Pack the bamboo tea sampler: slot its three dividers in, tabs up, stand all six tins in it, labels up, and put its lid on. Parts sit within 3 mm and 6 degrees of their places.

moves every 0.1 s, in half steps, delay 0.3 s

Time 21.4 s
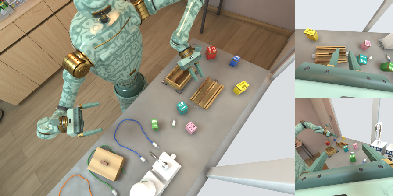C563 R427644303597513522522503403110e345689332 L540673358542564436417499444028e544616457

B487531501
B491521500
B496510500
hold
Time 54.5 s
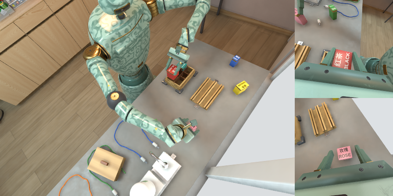C563 R528700302553576538560499420067e440654323 L503688379452569446424499566052e559644475

L499540503
L499538503
L498530501
L498520501
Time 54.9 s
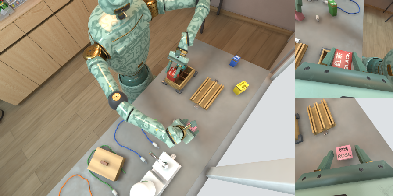C563 R528703302553576538560499420067e440655323 L503696379452569446424499566052e559647475

L500510500
L501504502
hold
hold
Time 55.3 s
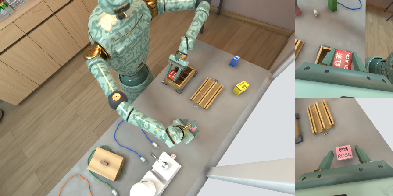C563 R528703302553576538560499420067e440655323 L503702379452569446424499565052e559651474

hold
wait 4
R502498499
hold
hold
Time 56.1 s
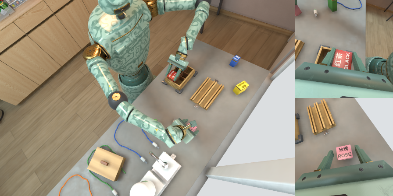C563 R528703302553576538560499420067e440655323 L503702379452569445424500566052e559651474

hold
R501498502500500500470 L501504502500500500528
hold
hold
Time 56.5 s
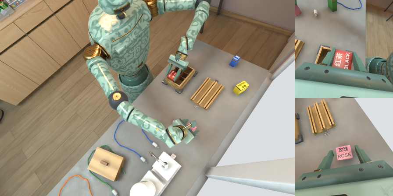C563 R528703302553576538560499420067e441655324 L503702379452569445424500566052e559651474

L498498501
R499486503500502500500 L502484499e499484498
R500466504500504500492 L508460499500498500500
R501452522500510500500 L532452492502488499500
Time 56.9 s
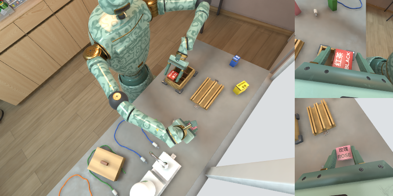C563 R528703302553576538560499420043e441655324 L503703379452569445424500566080e559651474

R505452548500520500500 L566464481502476499500
R508462571500528500500 L593480473500466500500
R509472582502534499500 L605492470500462500500
R507480587502536499500e462460489 L609498470500460500500
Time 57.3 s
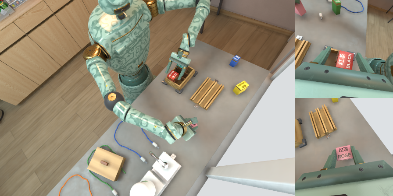C563 R528696305554576535555499417043e437652321 L508696378456569443421500561080e559647475

R508482589502536499500 L611502469500460500500
R508484589503536501500 L612502471499460498500
R507486587503536501500 L613502473499460498500e499492494
R506486585503538501500 L612502471499460498500
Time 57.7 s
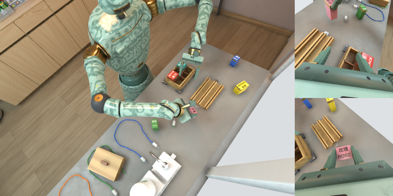C563 R530691321562576520533498406043e425645317 L530694372472569434407499538080e559646479

R506486585503538501500 L612502471499458498500
R506484585503538501500 L613502473502458499500
R508484584501538502500 L613502473502458499500
R507484583501538502500 L611502474499460498500
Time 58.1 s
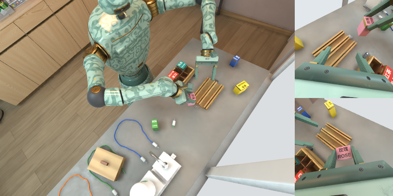C563 R532688339565576504507499400043e427633319 L553695365492569428401499510080e559645477

R507486583500538500500 L611502474499460498500
R505486583500538500500 L612502475499460498500
R505484583500538500500 L607502475501460497500e485500439
R505484583500536500500 L594502479501464497500
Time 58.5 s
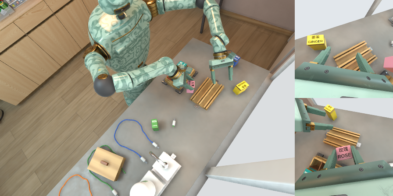C563 R534685356564576487481500402043e437625327 L577696360512570429402498481080e559646471

R504484582500536500500 L574498484499472498500
R504484582500536500500 L548500489499480498500
R505484579498536501500 L522498495
R503492569498530501500
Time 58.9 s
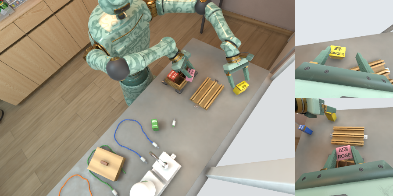C563 R535683374559575471455500411043e452618341 L598696355530570435410499456080e556647459

R501506550500520500500
R499514527502512499500
R500510509
hold
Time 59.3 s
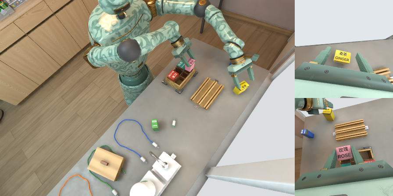C563 R535681389550575458435500424043e463614359 L602696354535570437413499451080e554648455

hold
R498498501
hold
hold
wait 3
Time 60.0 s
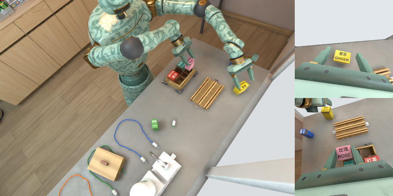C563 R535683392549576457433501426043e466616363 L602696354535570437413499451080e554648455

R498498501
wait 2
R496510502 L500512500500502500500
R496520502 L500524500
R496526502498498501500 L500530500501502502500
R496524502 L500526500
R496522502 L497522499
R498518501 L498518501
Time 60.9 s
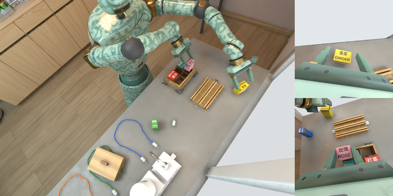C563 R535685392549576457433501426043e466617363 L602700354534570437412499452080e554649454

R500516500 L500510500
R500518500
R498526501
R498534501
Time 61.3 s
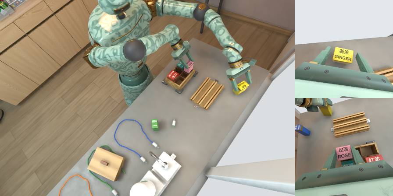C563 R535690392549576456434500425043e468619363 L602704354533570437412499452080e554652453

R498536501
R498534501
R498526501
R498518501
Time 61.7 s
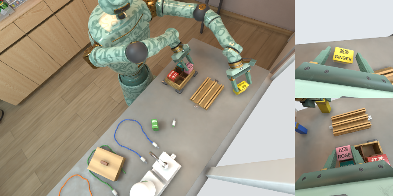C563 R535697392549575456434500425043e470624364 L602704354533570437412499452080e554653453

hold
hold
hold
hold
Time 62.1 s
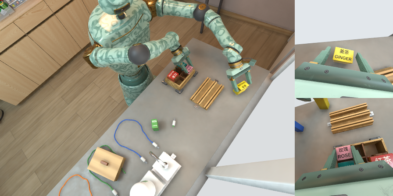C563 R535702392549575456434500425043e471626364 L602704354533570437412499452080e554653453

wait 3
R500500500500500500533 L498498501500500500470
hold
hold
R498498501
hold
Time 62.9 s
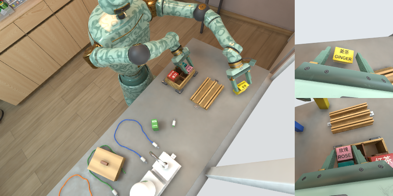C563 R535702391549575456434500425067e471626364 L602704354533570437412499452065e554653453

L499498503500500500492
R497486499 L496484502
R496464495500498500500e487472495 L490460502e503492503
R483454477499494498500 L468444508499496498500e508454523
R464462450499486498500 L433446517499492498500
R449478427499480498500 L405462523500490500500
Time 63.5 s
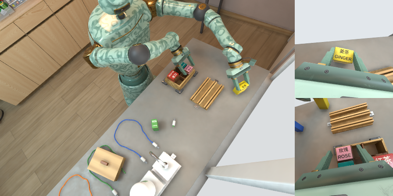C563 R535701391549576456434500425076e471626364 L602704354533570437412499452056e554652454

R444490416501478497500 L392468523501488502500
R442500416501478497500e417488408 L387476527501486502500
R442502416498478496500 L387478527500486500500
R442500416498476496500 L387480527500488500500
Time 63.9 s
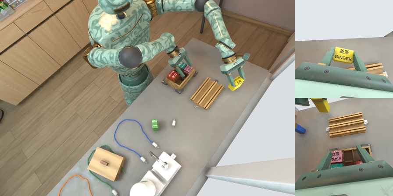C563 R529693382554575461441500420076e461619352 L590694357537570438415499448056e556642460

R442500416499476498500 L387480527500488500500
R442500416499478498500e380514429 L386478525500486500500e484460479
R442502416501478497500e372520442 L386478525500486500500e477456469
R443500418500476496500e361542445 L387478527501486502500e469452461
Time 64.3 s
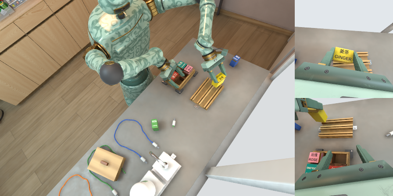C563 R518693364562573470455501411076e442618333 L567689363543570442420499440056e555633464

R443500418500476496500e353566453 L387478527501488502500e463452453
R442500416498478496500e358572468 L386480525500488500500
R443500414498478496500e364574487 L389482526500486500500
R443498414498478496500e374562503 L407490523502488499500
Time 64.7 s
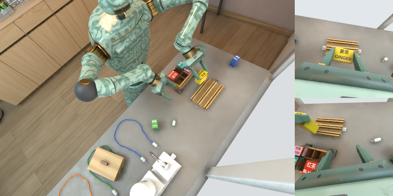C563 R506694346567572481471501404076e415623319 L545685368548569446426499433056e551625458

R443498414498478496500e389546513 L432504515502492499500
R444498416498478495500e414538519 L461512511
R447502418498478496500e428534520 L485510505501498502500
R455500430498480496500
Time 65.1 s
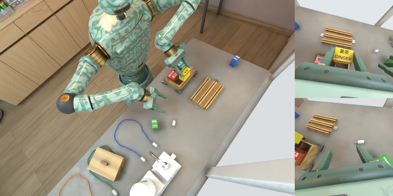C563 R494694328570570491487501401076e387638315 L523682373553569451432500426056e542616447

R463500449499484498500
R477498469497490499500
R490498487
R497498499500498500500
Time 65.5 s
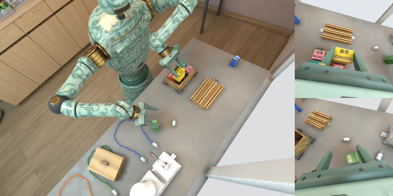C563 R483694311573569502503500400076e372645319 L518684374554570453434500425056e539616443

hold
hold
hold
hold
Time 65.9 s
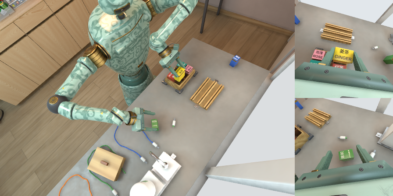C563 R479694307573568505507500400076e369646320 L518684374554570453434500425056e539616443

hold
R502514499498500501500 L501510502
R501526497 L503520501
R501532497499500503500 L502522499
R499530498 L500516500
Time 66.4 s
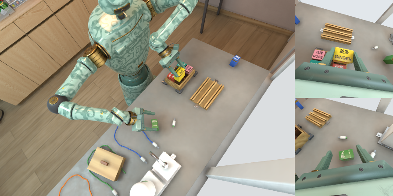C563 R479694307573568505508500400076e369646320 L518684374554570453434500425056e539616443

R500526500498500501500 L498516501
R498520501 L498518501
R498512501 L498526501
L499532503
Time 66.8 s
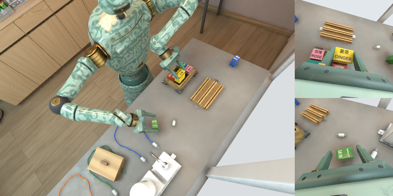C563 R480701306572569505508499400076e371647319 L519688374554570453434500425056e540618442

L499536503
L499538503
L500536500
L500534500
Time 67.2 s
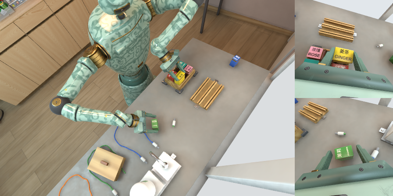C563 R480703306572569504508498400076e372648319 L518694374554570453434500425056e540622440

L498526501
L498518501
L498508501
hold
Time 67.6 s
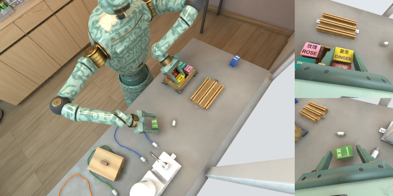C563 R480703306572569504508498400076e372647319 L518702374554570453434500425056e540627437

hold
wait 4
R501498502500500500469 L501502502500500500514
hold
hold
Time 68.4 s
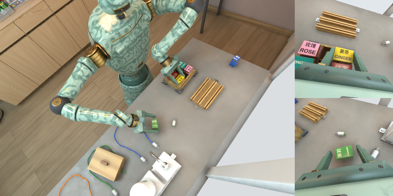C563 R480703306572569504508498400076e372647319 L518703374554569452434500425056e540628436

L498498501
R499484503 L500486500501500502500
R502462504500498500492 L508462499
R509440520500494500500 L531452490504502505500
